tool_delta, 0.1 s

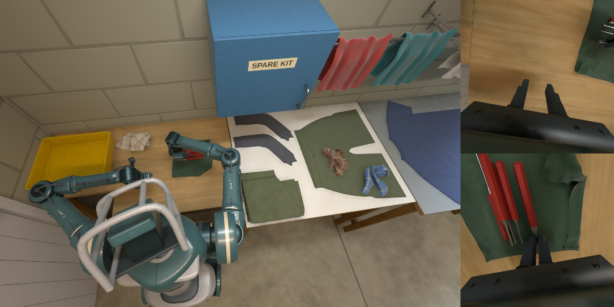R -254 1041 541, -1 100 0, 17 0 -98, 7. L -403 987 387, -3 97 26, 99 1 10, 34. Base. Camera 1080, 2 87 49, 100 -2 0

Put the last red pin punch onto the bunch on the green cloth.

R507486491500500508493 L500500500
